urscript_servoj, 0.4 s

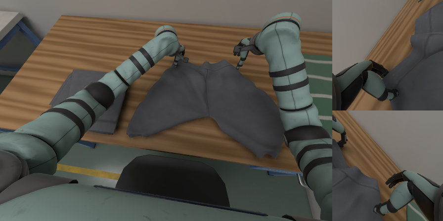R joints 47 30 -14 102 62 -116 69, 591 -205 898, 0 0 -100, 100 -2 0, 57, tips 12 5 105, 18 74 105, 3 74 106. L joints 61 16 -35 71 49 -82 51, 637 29 813, 0 0 -100, -95 31 0, 34, tips 12 -16 104, 17 -62 105, 3 -62 105. Torso joints 204. Base. Head 8 55. Camera 151 9 1302, 41 8 -91, 14 -99 -3
servoj([0.8284, 0.5247, -0.2416, 1.7764, 1.0740, -2.0204, 1.2112]) # right
rq_move(75) # right
set_thumb([0.012, 0.005, 0.105]) # right
set_index([0.018, 0.074, 0.105]) # right
set_middle([0.003, 0.074, 0.106]) # right
servoj([1.0605, 0.2864, -0.6089, 1.2469, 0.8633, -1.4363, 0.8826]) # left
rq_move(147) # left
set_thumb([0.012, -0.016, 0.104]) # left
set_index([0.017, -0.062, 0.105]) # left
set_middle([0.003, -0.062, 0.105]) # left
set_torso([0.204])
set_base([0.000, 0.000, 0.0000])
set_head([0.1405, 0.9616])

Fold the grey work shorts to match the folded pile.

servoj([0.8293, 0.5247, -0.2414, 1.7756, 1.0744, -2.0204, 1.2109]) # right
servoj([1.0549, 0.2866, -0.6117, 1.2498, 0.8572, -1.4307, 0.8832]) # left
rq_move(255) # left
set_thumb([0.015, -0.043, 0.097]) # left
set_index([0.017, -0.045, 0.101]) # left
set_middle([0.003, -0.053, 0.103]) # left
set_base([0.000, 0.000, 0.0001])
